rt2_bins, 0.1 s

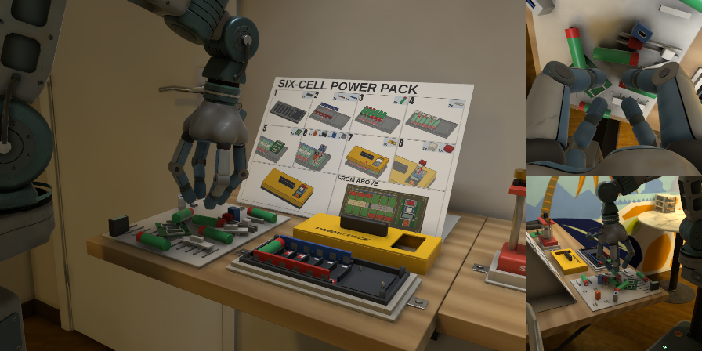R 459 -210 874, -7 15 -99, -77 -63 -4, 34, tips 0 -27 157, 26 0 158, 0 26 158, -26 0 158. Base. Camera -248 -485 1095, 94 23 -24, 24 -97 2

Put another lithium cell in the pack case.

0 134 140 126 126 131 134 189 128 128 128 128 128 128 128 128 128 128 128 128 128 128 128
